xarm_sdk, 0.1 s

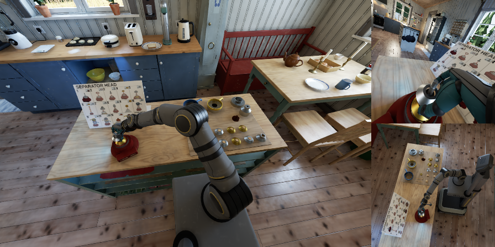R 441 476 127, -18 40 -90, 73 66 15, 35, tips 12 6 104, 12 71 105, 5 37 59. Base. Head -8 52. Camera 14 149 725, 61 -9 -79, -15 -99 0
arm.set_servo_cartesian([441.2, 476.0, 127.2, 170.5, -24.6, 136.1])
arm.set_gripper_position(370)
arm.move_thumb(12.4, 6.1, 104.4)
arm.move_index(12.4, 70.9, 105.2)
arm.move_middle(5.2, 36.6, 59.5)
base.move(0.0, 0.0, 0.0)
head.move(-8.5, 52.0)

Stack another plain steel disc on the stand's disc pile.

arm.set_servo_cartesian([440.9, 476.1, 124.4, 170.5, -24.6, 136.2])
arm.set_gripper_position(213)
arm.move_thumb(12.5, 8.5, 104.4)
arm.move_index(12.6, 68.1, 105.2)
arm.move_middle(5.1, 36.6, 59.8)
base.move(0.1, 0.0, 0.0)
